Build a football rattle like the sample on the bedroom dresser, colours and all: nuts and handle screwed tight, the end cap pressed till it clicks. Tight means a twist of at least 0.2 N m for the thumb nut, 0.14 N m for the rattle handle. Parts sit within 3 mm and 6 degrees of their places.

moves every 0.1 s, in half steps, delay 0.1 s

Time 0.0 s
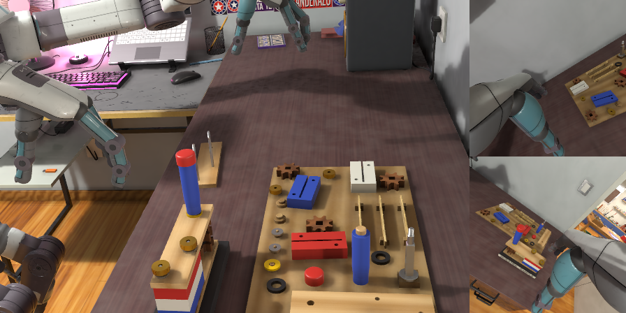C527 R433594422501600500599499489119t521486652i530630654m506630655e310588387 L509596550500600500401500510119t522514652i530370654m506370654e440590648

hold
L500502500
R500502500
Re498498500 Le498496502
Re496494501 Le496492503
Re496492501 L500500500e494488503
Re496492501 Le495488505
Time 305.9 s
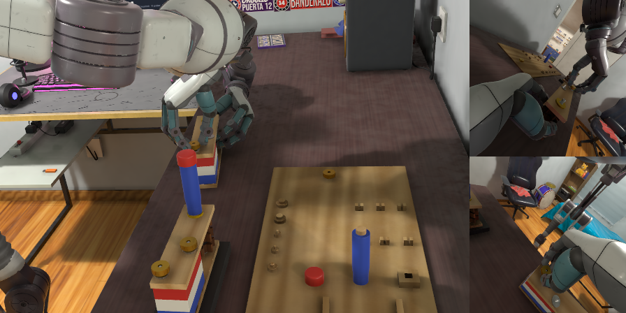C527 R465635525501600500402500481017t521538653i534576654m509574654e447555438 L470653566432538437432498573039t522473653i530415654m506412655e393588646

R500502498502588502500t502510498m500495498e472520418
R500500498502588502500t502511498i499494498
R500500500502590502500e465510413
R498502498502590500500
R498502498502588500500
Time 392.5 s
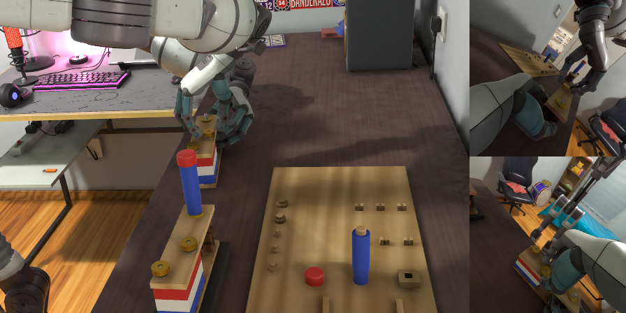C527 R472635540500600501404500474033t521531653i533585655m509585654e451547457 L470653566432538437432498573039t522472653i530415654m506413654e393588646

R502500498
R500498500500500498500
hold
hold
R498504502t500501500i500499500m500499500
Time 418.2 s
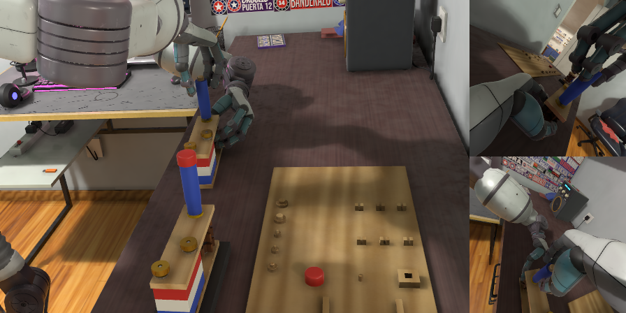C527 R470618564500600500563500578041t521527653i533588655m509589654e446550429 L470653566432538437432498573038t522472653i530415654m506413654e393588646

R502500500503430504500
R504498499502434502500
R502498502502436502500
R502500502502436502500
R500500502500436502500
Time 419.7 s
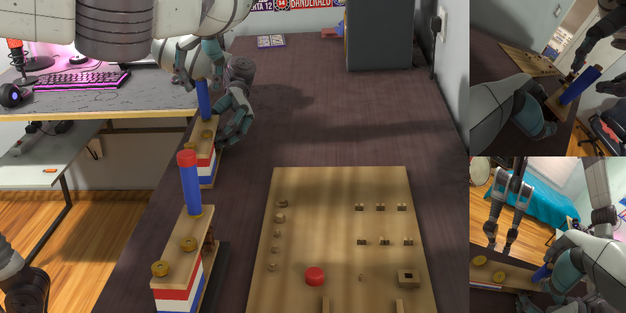C527 R470618564500600501404499528041t521527653i533588655m509589654e450552460 L470653566432538437432498573038t522472653i530415654m506413654e393588646

R498498500498414498500
R498502500496414501500e498476584
R498500500496422499500
R500498502496438499500
R500498500498460498500
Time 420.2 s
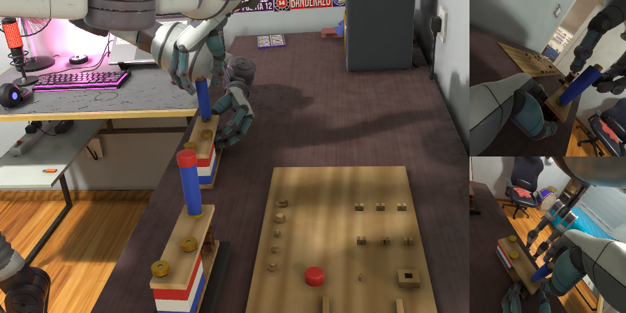C527 R470618564500600501409500460041t521527653i533588655m509589654e450546479 L470653566432538437432498573038t523472653i530415654m506413654e393588646

R500498498
R498500498498494500500
hold
hold
hold
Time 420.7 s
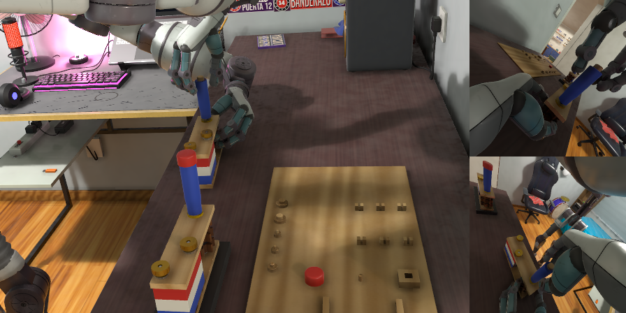C527 R470617564499600500415500448041t521527653i533588655m509589654e449545483 L470653566432538437432498573038t523472653i530415654m506413654e393588646

Lt501484497i499510498
Rt500504500i500497500m500498500
R502496498t500506500i500495500m500496500
R502494498500502498500m500496500
Rt500505500i500495500m500496500
R500500500500502500500t500504500i500495500m500496500
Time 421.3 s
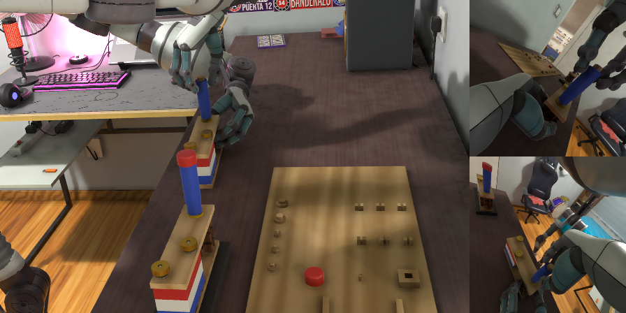C527 R470616564500600500414500449031t521533653i533584655m509585654e449545483 L470653566432538437432498573038t522472653i530415654m506413654e393588646

Rt500504500i500495500m500496500
Rt500504500i500495500m500496500
R500498500500502500500t500504500i500498500m500496500
R500500500500506500500t500499500i500501500m500496500
R500500500500512500500i500501500m500496501
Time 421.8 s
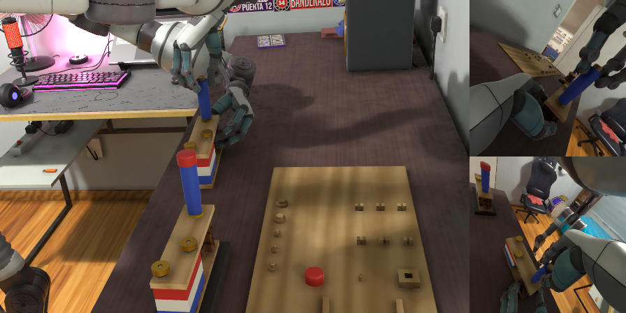C527 R470616564500600500413500450022t522537654i533579655m509579654e449545483 L470653566432538437432498573038t522472653i530415654m506413654e393588646

R500500500500528500500t500502499i500498499m500501500e501502484
R500500500500554500500t501509498i500495499m500499499
R502500500500574500500t501514497i499493498m500497498
R502502498502582500500t501517496i499491498m499493498e504522426
R502500498502584500500t502515496m499493497
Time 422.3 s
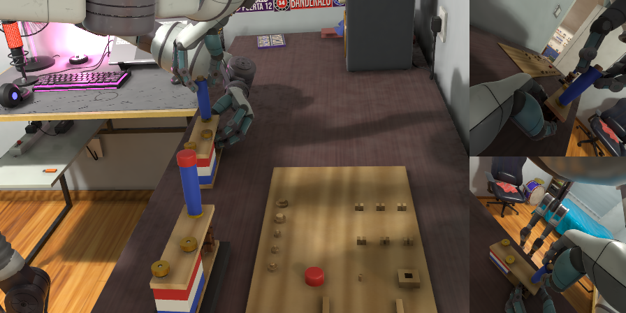C527 R470617564500600499402500481020t521538653i534579655m509578654e450547477 L470653566432538437432498573038t522472653i530415654m506413654e393588646

R500500498502584502500e501516409
R500500498502584502500i498491497
R500500498502584500500t503514496m500495498
R500500498504584499500e491512400
R500500498504584499500
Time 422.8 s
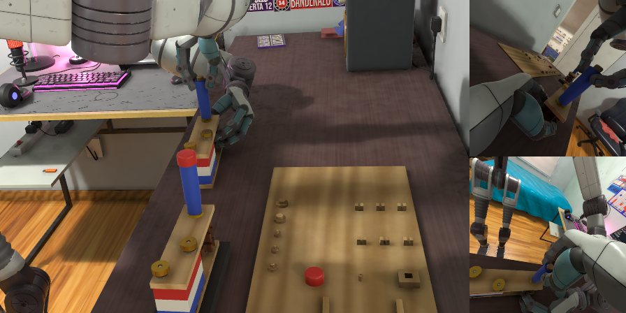C527 R470617564501600498417501556018t521539653i534578654m508577653e450551456 L470653566432538437432498573038t521472653i530415654m506413654e393588646

R500500498504584499500e488494409
R498500498504582501500
R500500498504580499500e491476424
R498500500504576499500
R498500500502572500500
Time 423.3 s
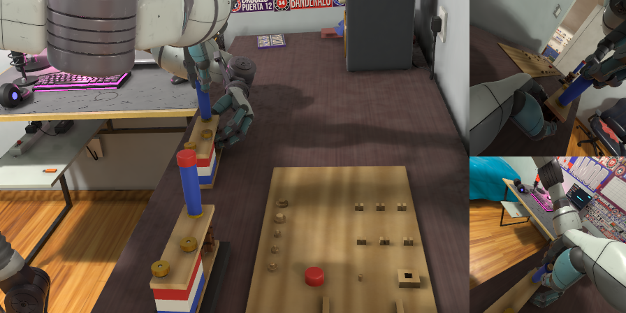C527 R470617564500600499474501596018t521539653i534578654m508577653e448549435 L470653566432538437432498573038t521472653i530415654m506413654e393588646

R498500500502568500500e494480465
R498500498502566498500
R498500500502566498500
R498500500502568498500
R498500500502570498500
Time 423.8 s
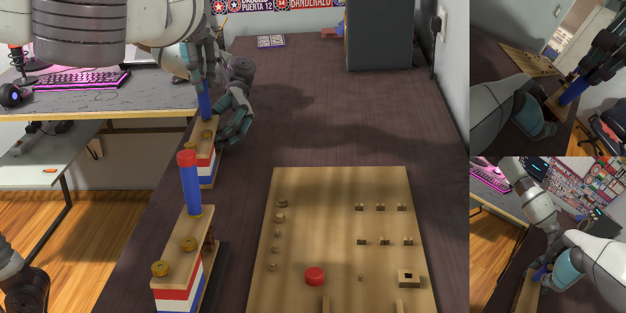C527 R470617564500600500531500595018t521539653i534578654m508577653e447544427 L470653566432538437432498573038t521472653i530415654m506413654e393588646

R498500500500576498500
R500500502500580498500
R499500504500584498500
R498500502498584498500e504540558
R498500502498584498500
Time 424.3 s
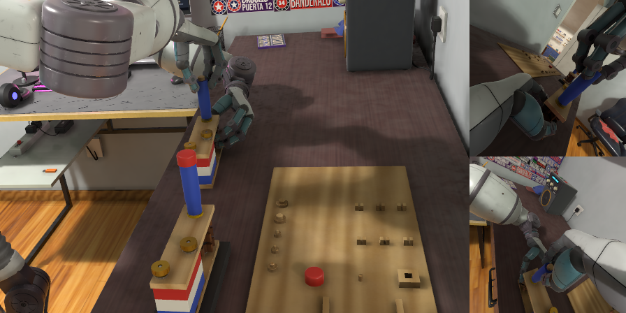C527 R470617564499600501584500555018t521539653i534578654m508577653e446554431 L470653566432538437432498573038t521472653i530415654m506413654e393588646

R500500502498584498500e506530580
R498502502496584499500
R500500502496576499500
R498500502496548499500
hold
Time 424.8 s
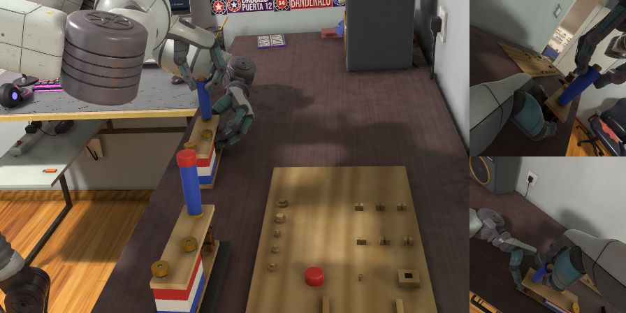C527 R470617564500600502599501490018t521539653i534578654m508577653e446563449 L470653566432538437432498573038t522472653i529415654m506413654e393588646

hold
R500500500498500498500t504512497i499492498m500497499
R500500500t502506499i499496499m500499500
R500500500500498500500t499500500i499500500m500500499
R500500500500492500500t500499500i500501500m500501500e503490491
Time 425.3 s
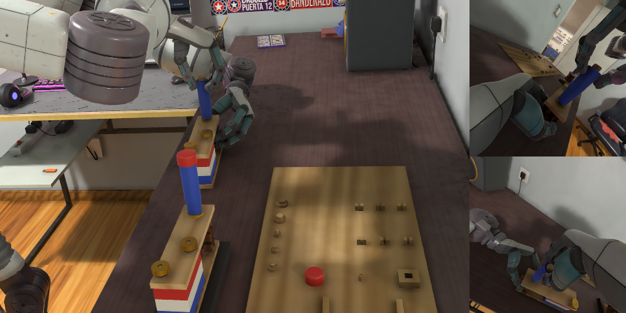C527 R470617564501600500599499486019t521538653i534579655m508577654e446564452 L470653566432538437432498573038t522472653i529415654m506413654e393588646

R500500500500484500500e503486483
R500500500500474500500t500500499i500501500m500501500
R500502498500462500500t500499500i500502500m500502500
R500500498500444500500t500494500i500505500m500506500e502474441
R500500498500428502500t500489500i500508500m500511500
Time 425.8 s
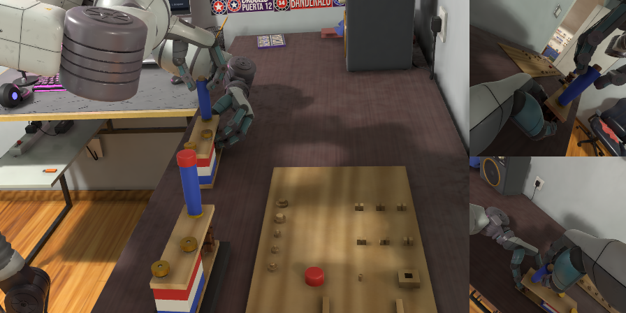C527 R470617564501600499600499508024t521536653i534581655m508580654e446562447 L470653566432538437432498573038t522472653i529415654m506413654e393588646

R502498498502418502500t501491500m501509501e497462423
R502500498502416502500t501495500m501504501
R502498498504416501500t501500500
R500500500502416502500m500499500e498458450
R502500500502418502500
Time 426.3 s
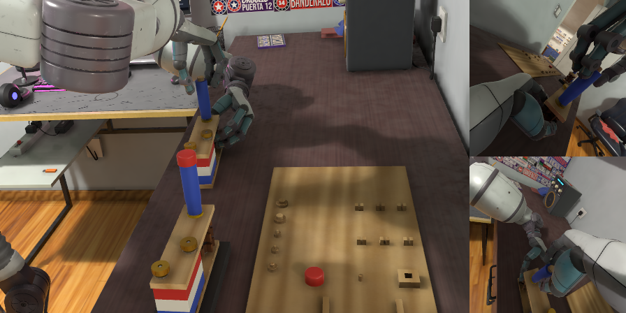C527 R470617564501600499576500565041t521527653i534588655m509589655e446553432 L470653566432538437432498573038t522472653i529415654m506413654e393588646

R502498500502420502500e507436483
R504500499503426504500e509440494
R504496499503432504500
R502500500503436504500
R502500500502436502500
